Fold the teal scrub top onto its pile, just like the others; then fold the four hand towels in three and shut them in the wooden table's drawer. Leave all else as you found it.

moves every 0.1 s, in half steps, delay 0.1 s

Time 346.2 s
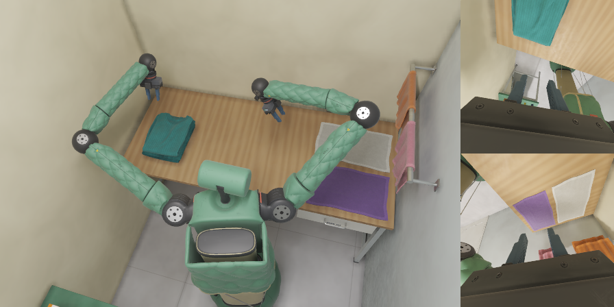C557 R537854530548585477543500590041e618790475 L365844565491595470598503481041e302813476

L501498498
hold
hold
L502496496 B496501497
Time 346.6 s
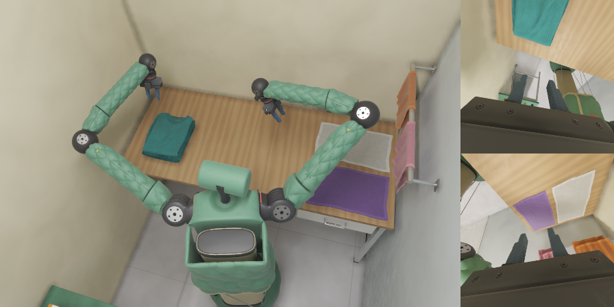C557 R537854530548585477543500590041e618790475 L365844565491595470598503481041e302813476

B486503487
B473506474
B460509462
B449513452
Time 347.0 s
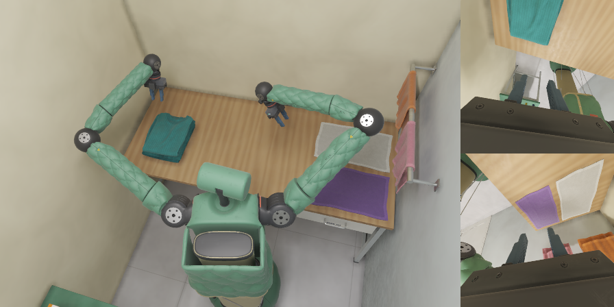C557 R546854510546585473551500586041e621789453 L378844561489595471596503472041e306813476

B443515446
B444514446
B447512449
B455511456
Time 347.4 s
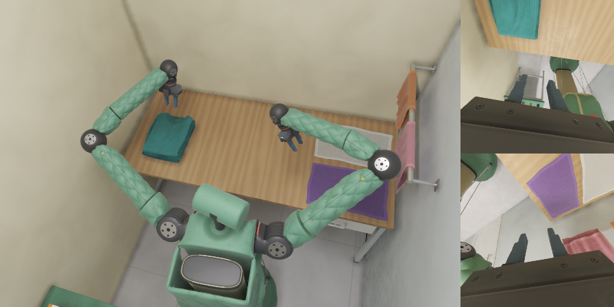C557 R556853474541585468563499578041e622790405 L396842548485595474591503459041e315813477

B465508466
B480504480
hold
hold
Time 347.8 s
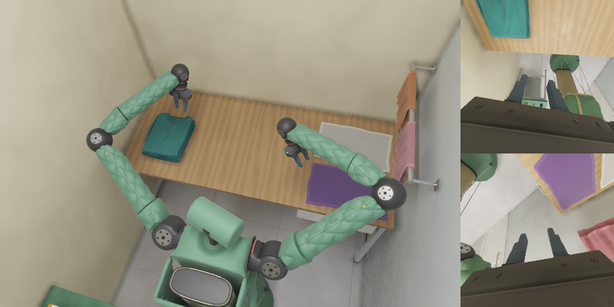C557 R559854460539585464568500574041e620790386 L405844544483595474588503453041e320813478

hold
hold
hold
R498492487
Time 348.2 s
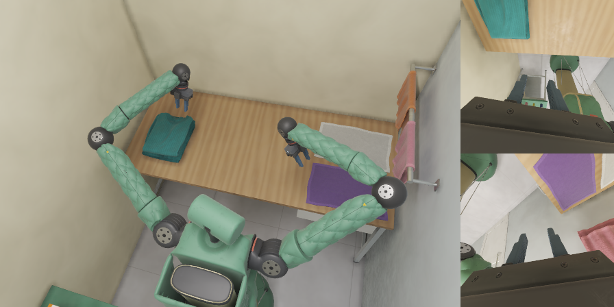C557 R559854460539585464568500574041e620790385 L405844544483595474588503453041e319813477

hold
hold
hold
R503498499 L504498497
